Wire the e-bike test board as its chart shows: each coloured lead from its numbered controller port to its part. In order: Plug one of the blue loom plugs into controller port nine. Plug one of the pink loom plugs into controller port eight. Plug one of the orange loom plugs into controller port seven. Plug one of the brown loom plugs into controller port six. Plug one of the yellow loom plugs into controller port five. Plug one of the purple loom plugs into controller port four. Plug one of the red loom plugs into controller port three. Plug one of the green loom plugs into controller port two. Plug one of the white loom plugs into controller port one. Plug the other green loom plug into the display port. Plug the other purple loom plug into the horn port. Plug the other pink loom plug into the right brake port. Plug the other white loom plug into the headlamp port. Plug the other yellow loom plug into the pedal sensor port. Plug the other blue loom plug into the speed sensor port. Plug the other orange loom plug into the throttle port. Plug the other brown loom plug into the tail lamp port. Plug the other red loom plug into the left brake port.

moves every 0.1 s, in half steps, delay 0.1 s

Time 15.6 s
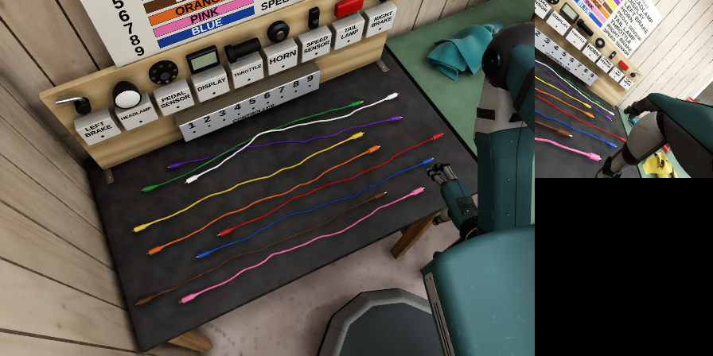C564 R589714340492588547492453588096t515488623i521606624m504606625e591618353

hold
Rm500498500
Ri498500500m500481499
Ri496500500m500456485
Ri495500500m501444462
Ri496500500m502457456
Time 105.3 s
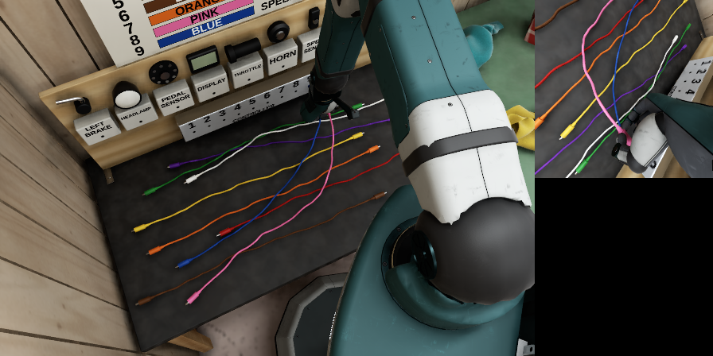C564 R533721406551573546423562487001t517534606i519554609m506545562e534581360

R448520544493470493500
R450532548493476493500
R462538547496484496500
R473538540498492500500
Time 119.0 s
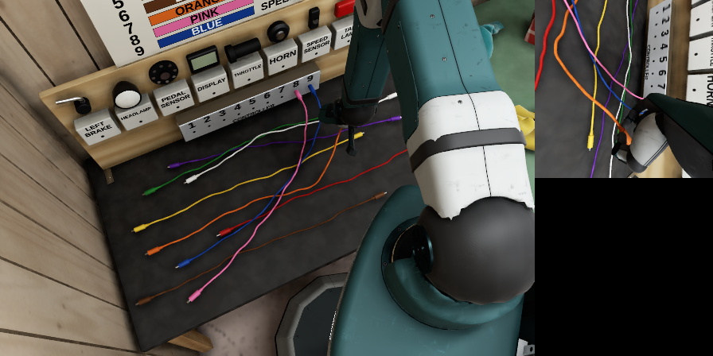C564 R544723398553579530420535549001t518535606i519557608m506545563e541582361

R455492512489468487500
R455494512489466487500
R455496512489466485500t501508496
R457498513489466487500t501509495i501491494
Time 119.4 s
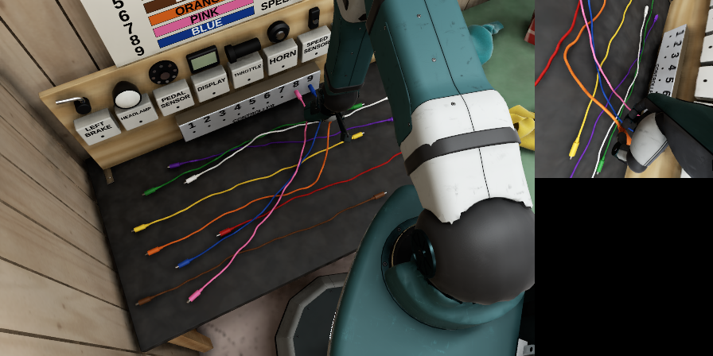C564 R535721401554576536416547525001t518535606i519557608m506545563e535580360

R455498512489466487500t501511494i501489493
R455498514489466487500t502513493i502487492
R455500514489466487500t502515492i503486491
R455504512489466489500t502517490i503484489
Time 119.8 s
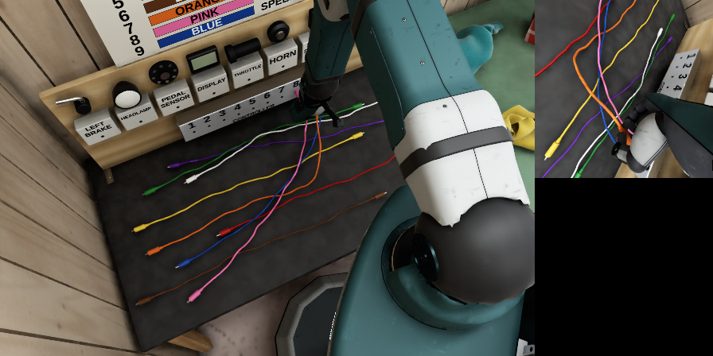C564 R527721404551575542417556503001t518535606i518557608m506545562e529580358

R455508514491466489500t502519489i504483488
R454518522491468489500
R453528530491470491500i503482488
R459534537494478494500t502519488
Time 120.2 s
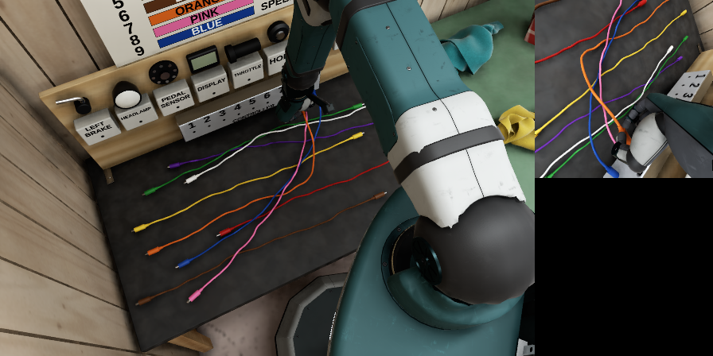C564 R517723408546574549425562476001t518535606i519557608m506545562e524585358

R469536538496488498500
R480532530
R486526523
R493514511
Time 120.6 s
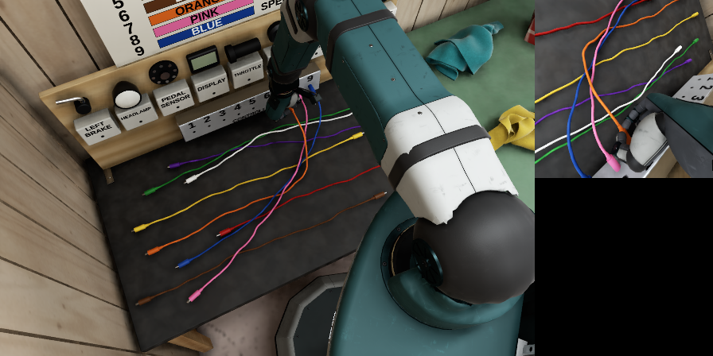C564 R510730416543574551430564466001t518535606i519557608m506545562e521597358

R498504504t502517490i504483489
Rt501513493i503487492m500500499
R500500500t500509495i502490494
R500500502500498500500t500509496i502491495
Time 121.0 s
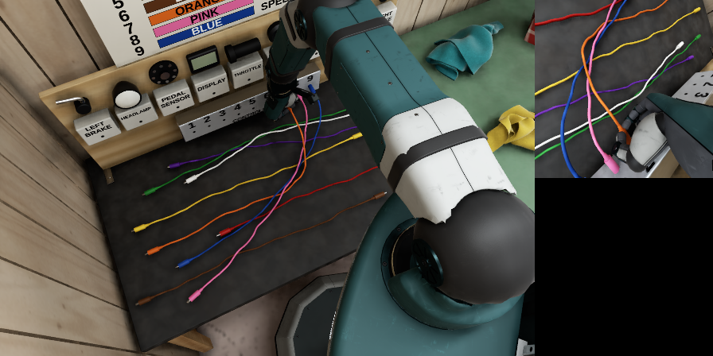C564 R509732417543574552430564467001t518535606i518557608m506545562e521600358

R498498506496492498500
R497496508491486493500m500500501
R495498510490488495500
R495502510
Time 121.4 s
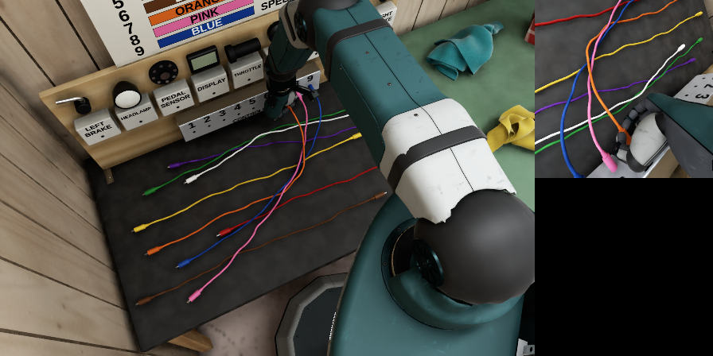C564 R509732418542575552434564461001t518535606i519557608m506545562e521601358

R495506508
R497508508500500500500
R498508506
R498508504
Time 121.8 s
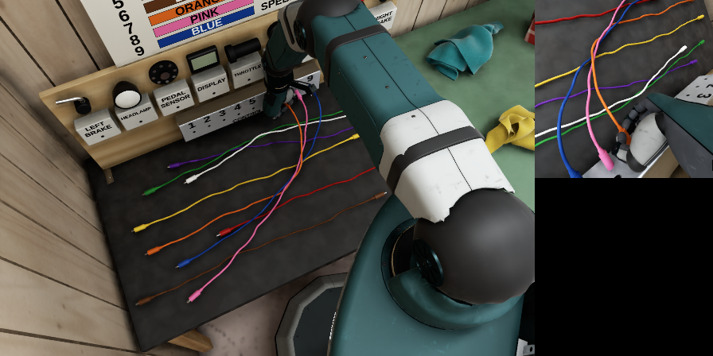C564 R508733420542575551435564458001t518535607i519557608m506545563e521604358

hold
R496500504502502502500t500510495i501490494
R496496506504504502500t500512494i502488493
R495492508506506502500t501514492i503487491
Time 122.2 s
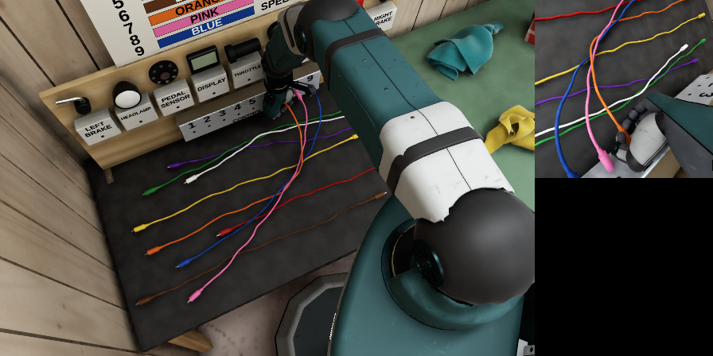C564 R508734420542575551435564459001t519535607i518556608m506545563e521605358

R498492506504506502500t501516491i504485490
R498494506t501517490i504483489
Rt501519488i504482487
hold
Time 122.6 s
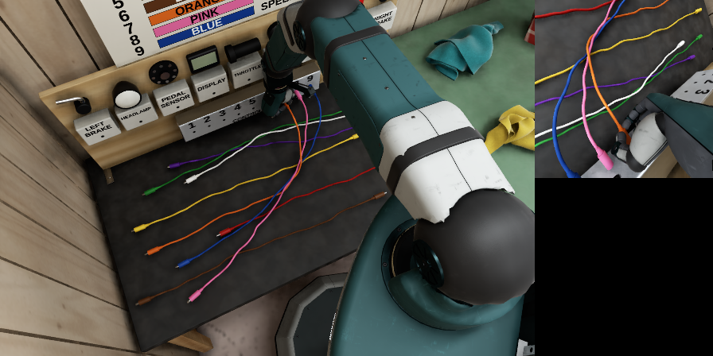C564 R507733421542575551433564462001t519535606i518557608m506545563e521604358

hold
Rt501519489
R497498508
R497498510
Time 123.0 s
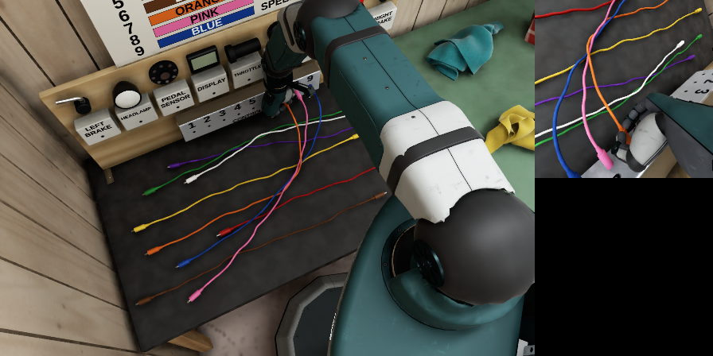C564 R507733421542575551433564463000t519536606i519557608m506545563e521604358

R495496514
R493496515
R492496519
R490496521
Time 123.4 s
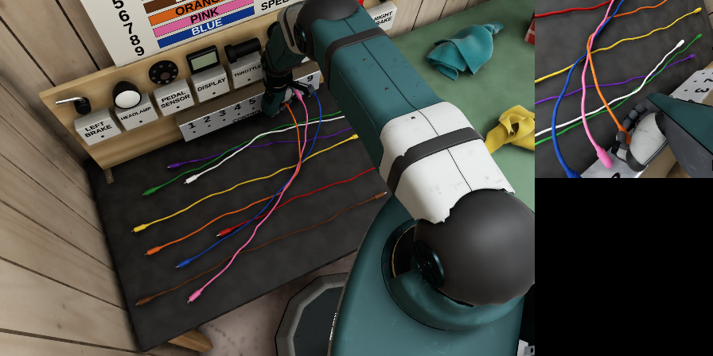C564 R507733421542575551433564462000t519536606i519557608m506545563e521605358

hold
hold
R495494514
hold
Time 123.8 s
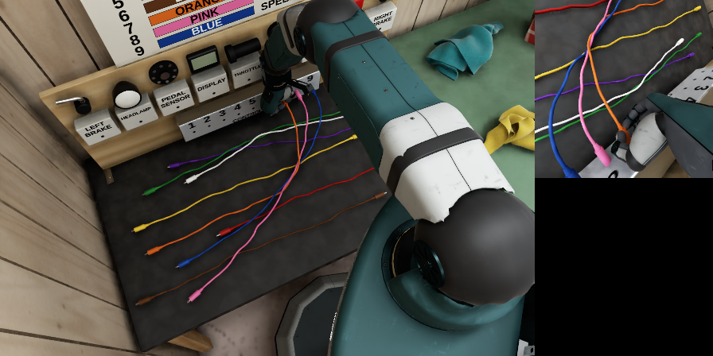C564 R507733423542575551433564462000t519536606i519557608m506545563e521606358

hold
R495496510
R498498506
hold
Rt500517490
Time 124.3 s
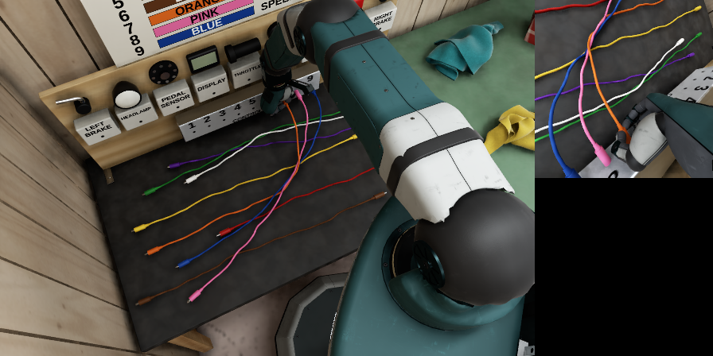C564 R507733423542575551433564462000t519536606i519557608m506545563e521606358

Rt500509496i502491495
Rt500499500i500499500
Rt500497500i500502500
Rt500495501i499504500
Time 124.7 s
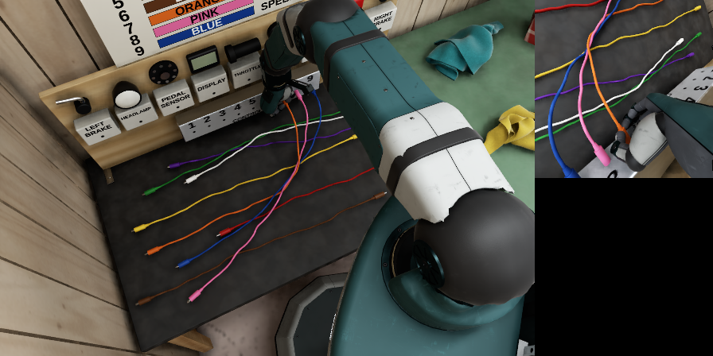C564 R506733423542575551433564463001t520535606i520557608m506545563e521606358

Rt499493499i499510499m500499503
R502500500t498492500i498510499m500498507
Rt498497500i498506500m500498507
Ri499501500m500499507
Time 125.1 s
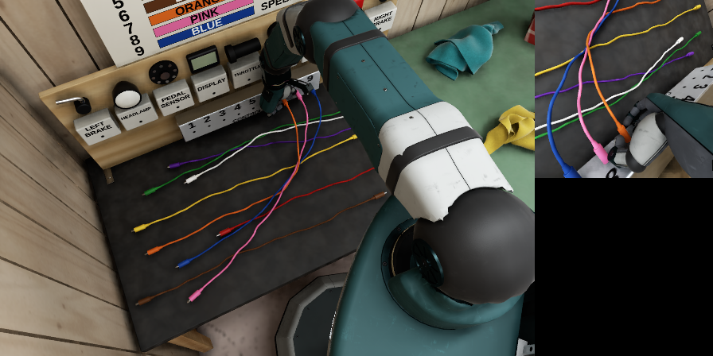C564 R506733423542575551433564463013t519527606i518567607m506544567e521606358

R497490490m500500505
R494474471500496500500
R500456450m500501502
R514446431502500500500
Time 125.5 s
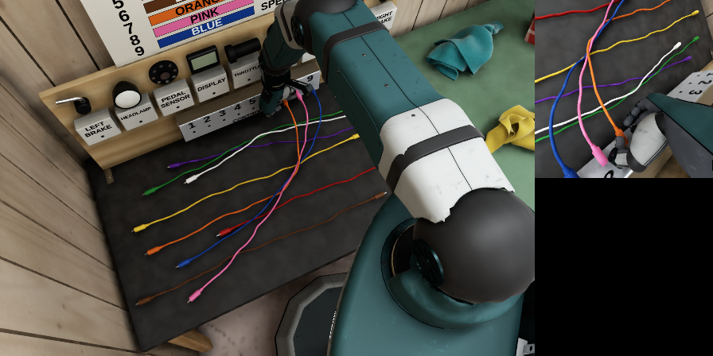C564 R505729420541575552433564462012t518528607i517567608m506543573e520602357

R532452424504510504500m500500501
R548468426506522506500
R553488434507532511500
R553498444509534511500
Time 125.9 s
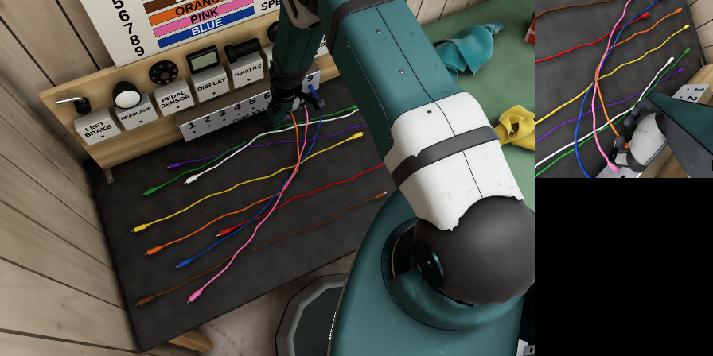C564 R513721404544574551427563471012t518528607i517567608m506543574e520583356

R550504452511534513500
R550508454511534513500
R550508456509534513500
R550508458509534513500
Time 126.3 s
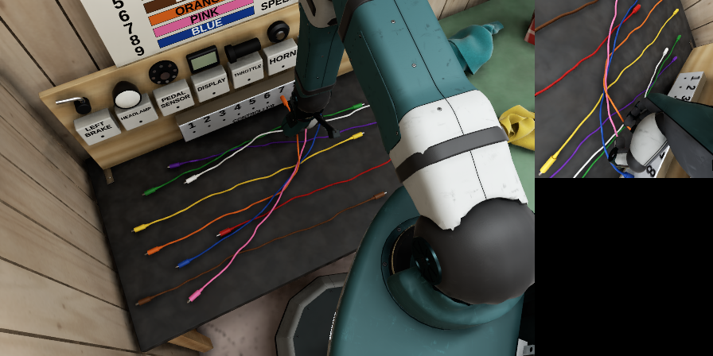C564 R523722394549575545418557495012t518528607i517567608m506543574e525579357

R548506458509534513500
R548508458509534513500
R547508460511534515500
R547508460511534515500
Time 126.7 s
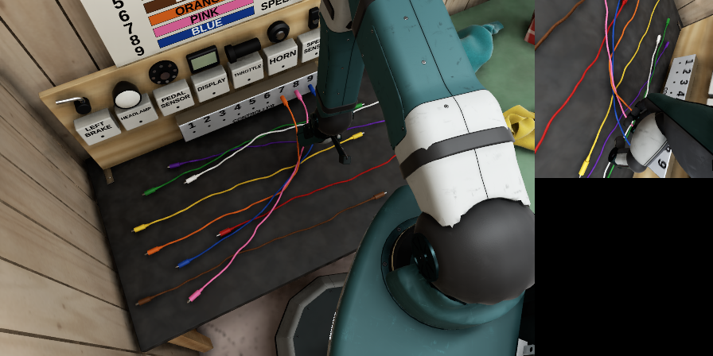C564 R531723385552576538415549517012t518528607i517567608m506543574e530579358

R547506460509534515500
R547506460509534513500
R545506461511532513500
R545508461511534513500
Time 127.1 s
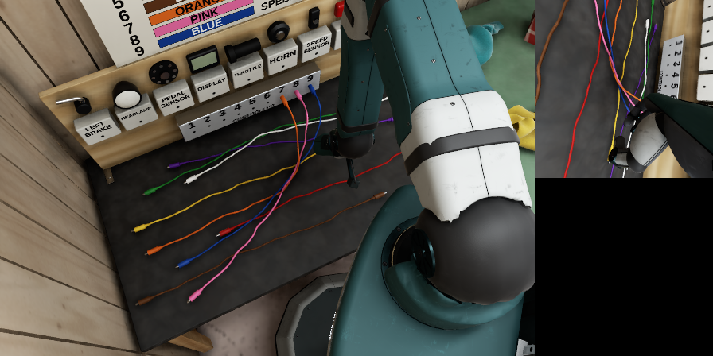C564 R542725376552580530418537544012t518528607i517567608m506543574e537582360

R545508461511534515500
R545506461511534515500
R545506461511532513500
R545506463511532513500
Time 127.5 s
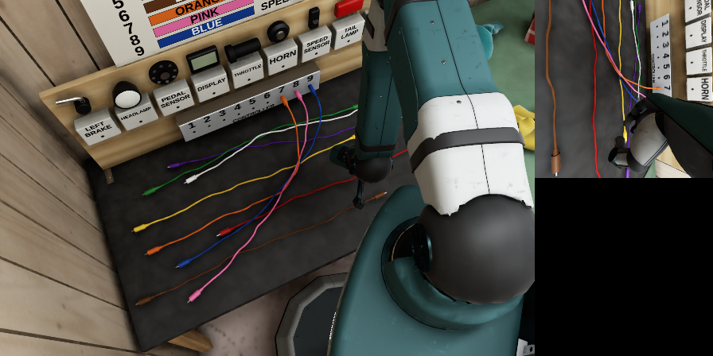C564 R551726367550583524428524565012t518528607i517567608m506543574e545588362

R543508463511534513500
R543510463511534513500
R541512463513534513500
R541516465513534513500
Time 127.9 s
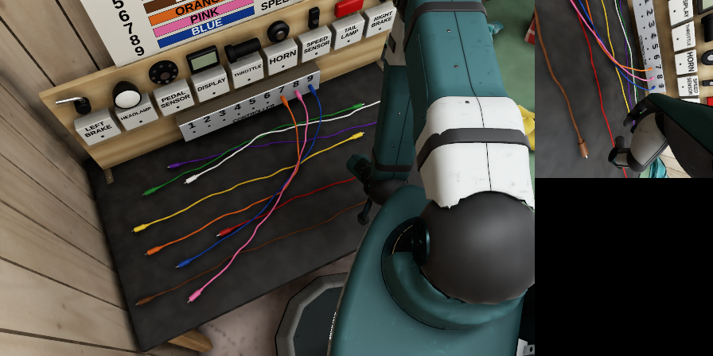C564 R559728359547586519445512582012t518528607i517567608m506543574e554595363

R539530469511532511500
R536546473511530511500
R526550480509522509500
R513542491
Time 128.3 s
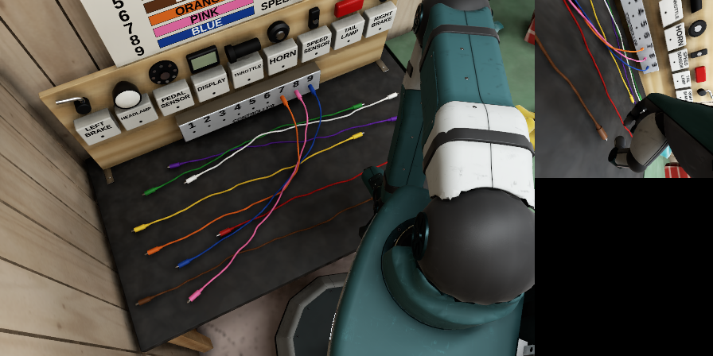C564 R566736353543589516464501593012t518528607i517567608m506543574e564607362

R504526498502502500500
R500512500
hold
hold
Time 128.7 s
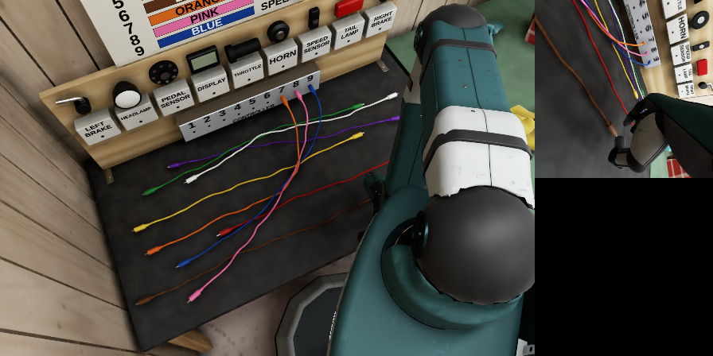C564 R567740353543589517466499594012t518528607i517567608m506543574e566614360

R500502500
R495514508498498500500
R493526513498496500500
R493532513498496500500
R495530510
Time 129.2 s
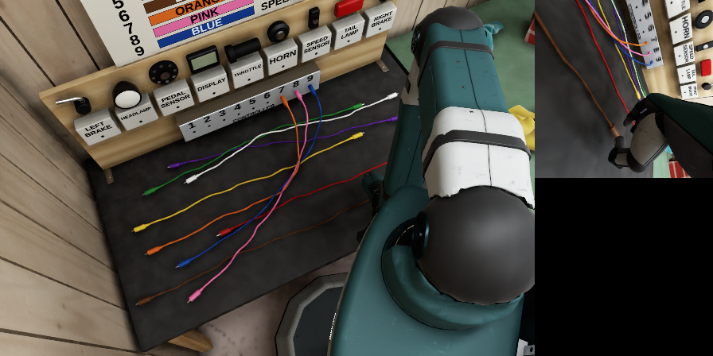C564 R566743354542589516465500594012t518528607i517567608m506543574e565616360

R496524506500498500500
R498518502
R498510500
hold
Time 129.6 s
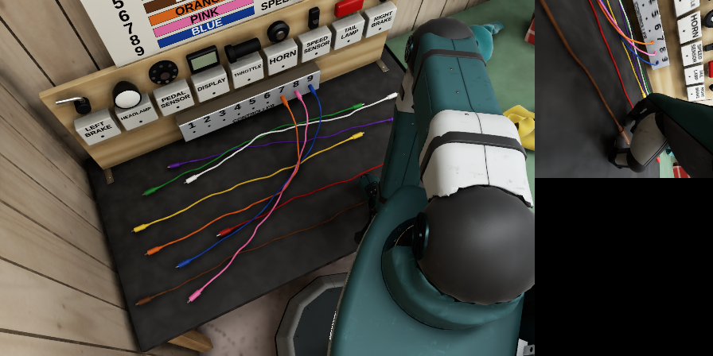C564 R566748355542589517463500593012t518528607i517567608m506543574e564620359

R500504498t500504500i500496500
hold
hold
Ri500496501
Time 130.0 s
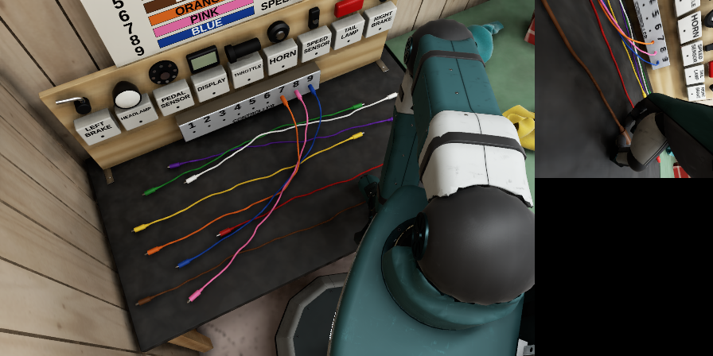C564 R566749355542589517463500593008t517531606i518564607m506543574e564620359

Rt500502500i500496501
Rt500498500
Rt500496500i500496500
Ri500496500
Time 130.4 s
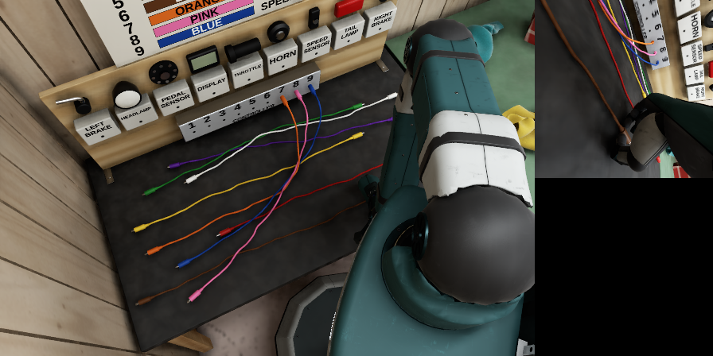C564 R566748356542589517463499593006t517532606i518561607m506543574e564620359

Ri500496501
Ri500496501
Ri500496501
Ri500496501
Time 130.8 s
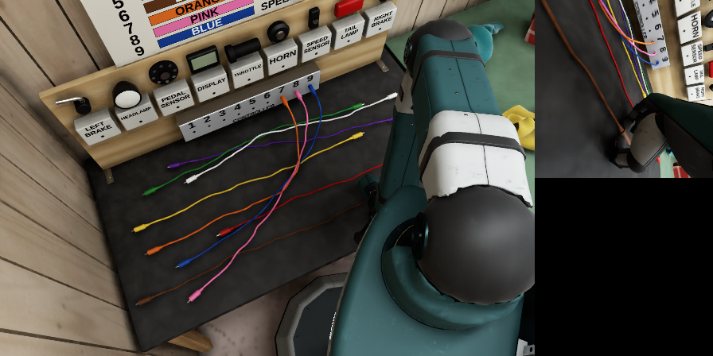C564 R566748356542589517463499593007t517529606i518557607m506543574e564620359

Ri500500501
Rt501508497i501494497m500500499
Rt502516494i503488493m500500497
Rt503520490i504484489
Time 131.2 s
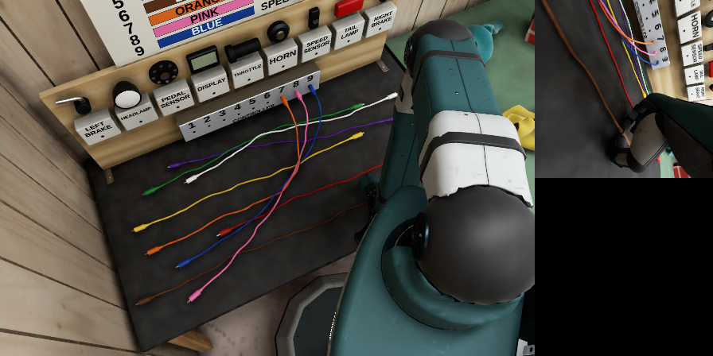C564 R566749356542589517463500593003t517531605i519555606m506543574e564620359

Rt502518491m500500497
Rt502519490i504482489m500500497
R502502500i504482488m500500497
R502500500m500500497
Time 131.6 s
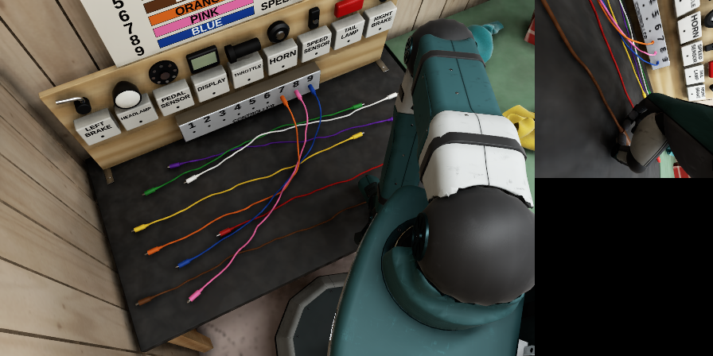C564 R566748355542589517463500593001t518533606i519556608m507543570e564620359

R502494500
R502486500t502518489i504481487m500500497
R500476500t502516490i504483488m500500497
R500468500t501512492i503486491m500500497
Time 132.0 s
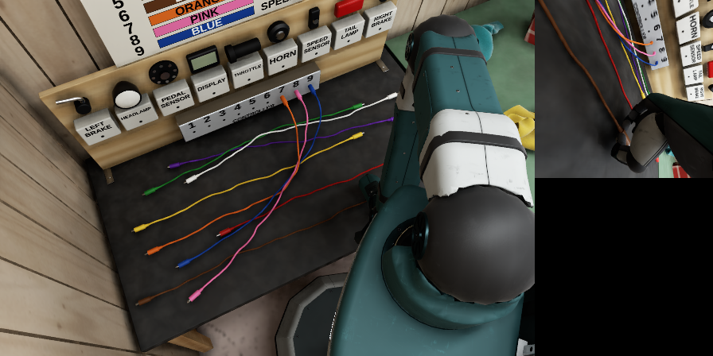C564 R566746355542589517463500593001t518533607i519555608m507544566e564619360

R500472500t500508495i502490494m500500497
R502484502t500507495i502491494m500501498
hold
R500500500m500501499
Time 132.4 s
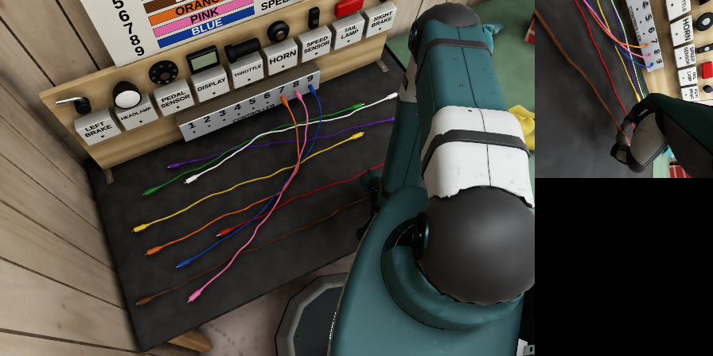C564 R566742355542589517463500593001t519533607i519555608m507544563e564614361

hold
R494492506498496498500
R483478513494486496500
R470466522491478491500
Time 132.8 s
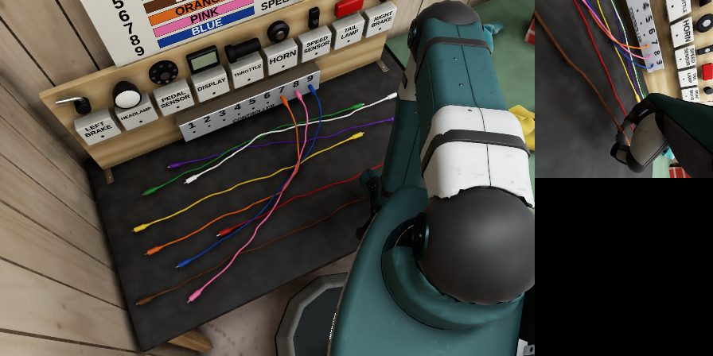C564 R565741356543589517461501592002t519533607i519555608m507545562e563613361

R462460527489470489500
R455458531489468487500
R455460533489466487500
R453464532489466487500
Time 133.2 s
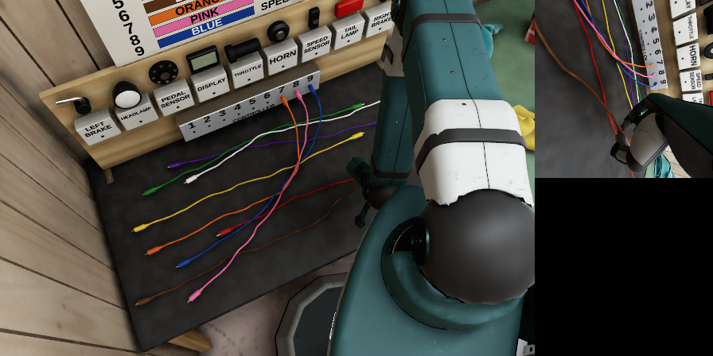C564 R557732362546587520443512582002t519533607i519555608m507545562e555601363

R453470534489468487500t499508495i502489494
R451474534489468487500t499507495i502490494
R451478534489466487500
R451482534489466487500
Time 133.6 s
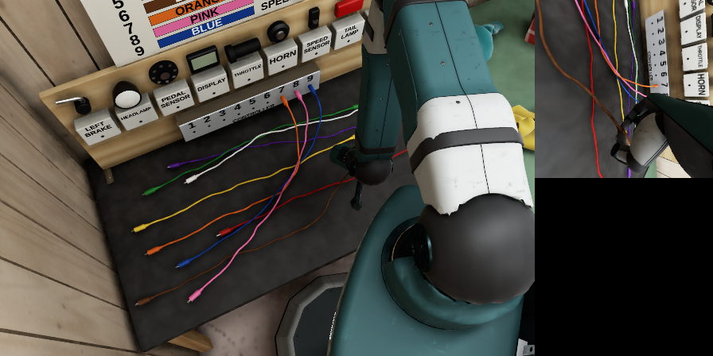C564 R548726369549584525427524564001t518534607i520555608m507545562e545589362

R451484534489468487500t500506496
R449488534489468487500
R449492536491466487500
R447494536491466485500
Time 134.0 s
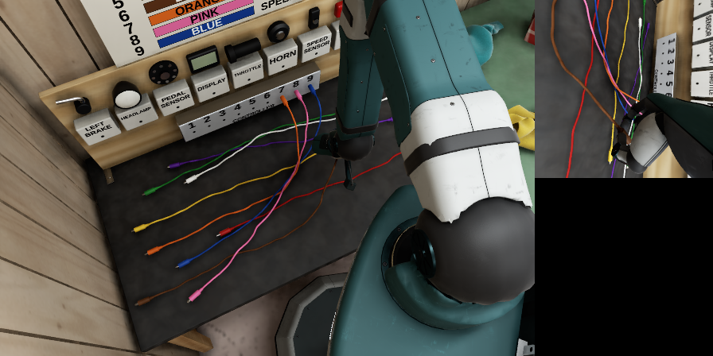C564 R538723377551581530417536543001t518534606i520555608m507545562e536581360

R447496536489466487500
R447496536489468487500
R447496538491466487500t501508495i501488492
R447494538491466487500t501510494i501487491
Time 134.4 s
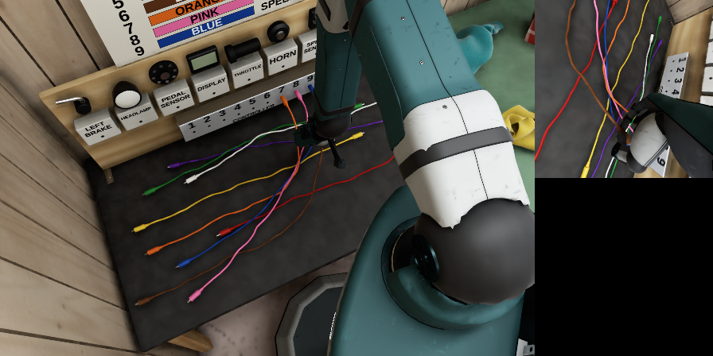C564 R528722385551578537414547520001t518534606i520555608m507545562e529578358

R445494538491466487500t501512493i502485489
R445496538491466487500t501514491i504483488
R445498540491466487500t501516490i504482486
R445500540489468487500t501517489i504481485
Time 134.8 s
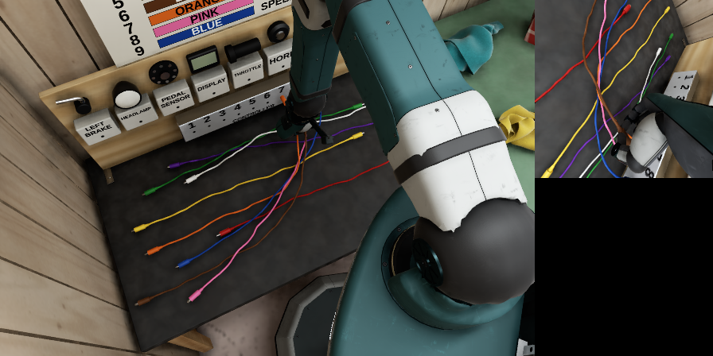C564 R517721393548576544417555495001t518534607i519555608m507545562e522578356

R442502542489468487500i504481486
R444512544491468489500
R448526546493472491500
R456536547494482494500
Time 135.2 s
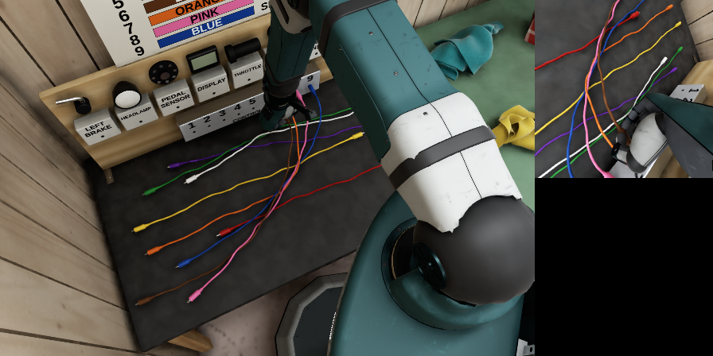C564 R506723403543575550426561472001t518534607i519555608m507545562e517583355

R466540543498490498500
R477536536500496500500
R486528527
R491518517
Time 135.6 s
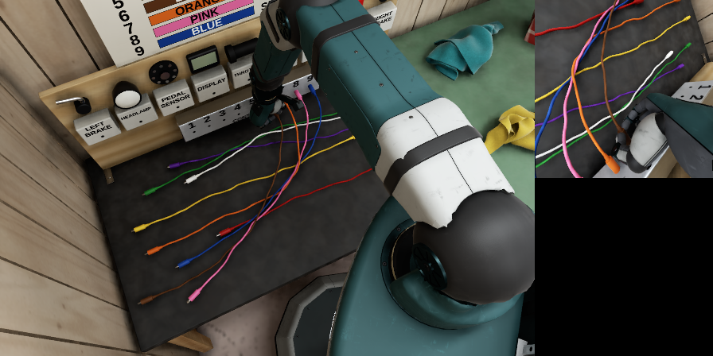C564 R499731411542575551429562466001t518534607i519555608m507545562e515596355

R495508508t501515491i504482487
Rt500511493i502486490m500501499
Rt500507496i502489493
Rt500506496i502490493
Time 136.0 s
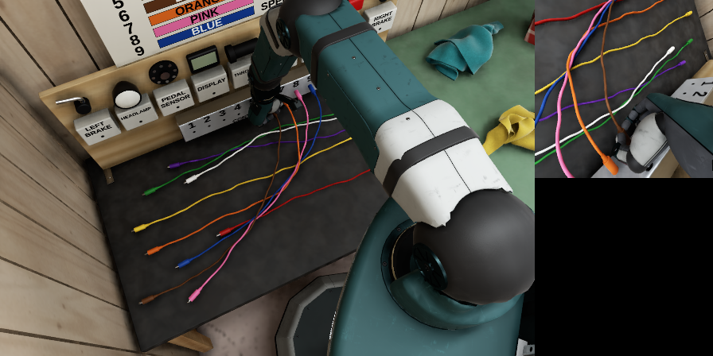C564 R499732413542575551429562466001t518534607i519555608m507545562e515600355

R500500500
Rm500500501
R500500500500498500500
R498498504500496500500
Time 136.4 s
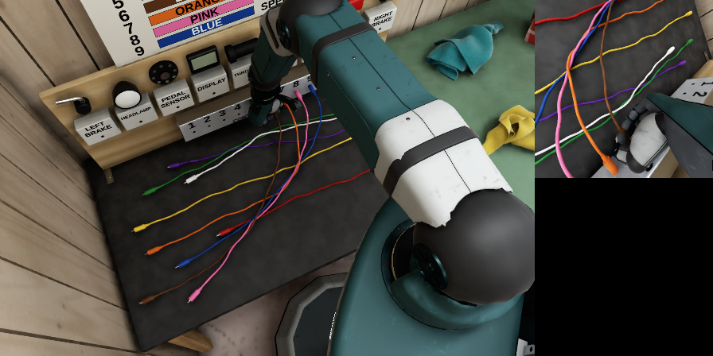C564 R498732413542575551429562466002t518534607i519555608m507546562e515600355

R496496506502492498500
R495494508502490498500
R495498508
R495502510
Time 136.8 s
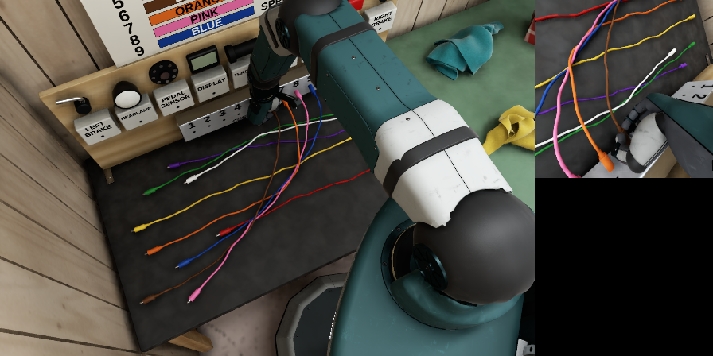C564 R498732414539574554432563463002t518534607i519555608m507546562e515600355

R495506508
R495508508
R498510504
R498508504
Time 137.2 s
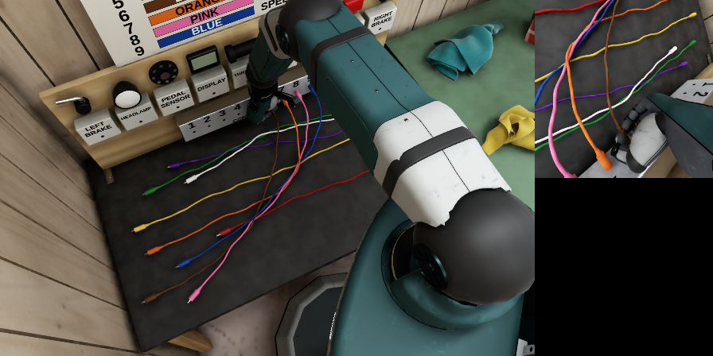C564 R497733416539574554432563463002t519534607i519555608m507546562e515602355

R498502504502500500500
R498500506t498506496
R497496508502502502500t498509495i502488492
R497494508502504502500t498511494i503486491
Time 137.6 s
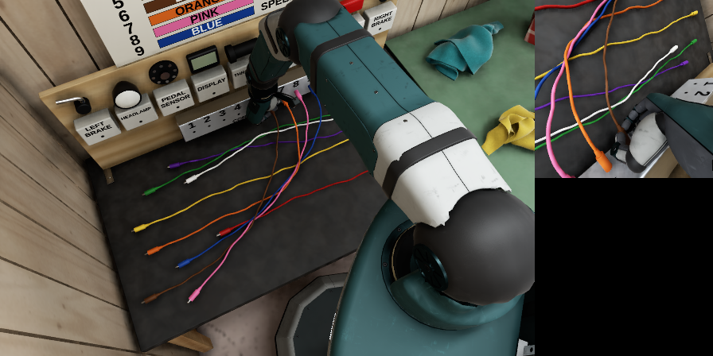C564 R497734416539574554431563464002t519534607i519555608m507546562e514603355

R497494508t499513493i503485490
Rt499515491i503483488
Rt500516490i504481486
Rt500517490
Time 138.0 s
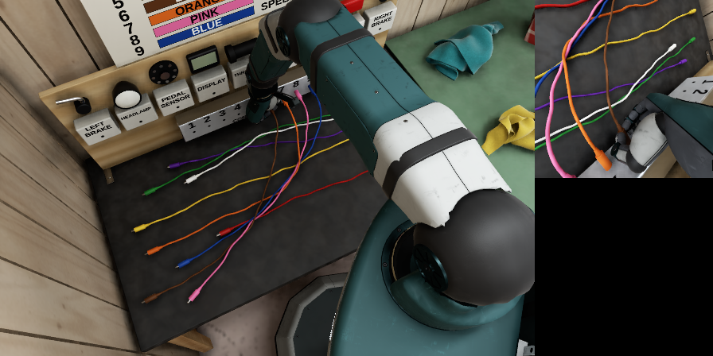C564 R496733417540574554431563465002t519534606i519555608m507546562e515603355

hold
R497496508
R495496512
R495496516
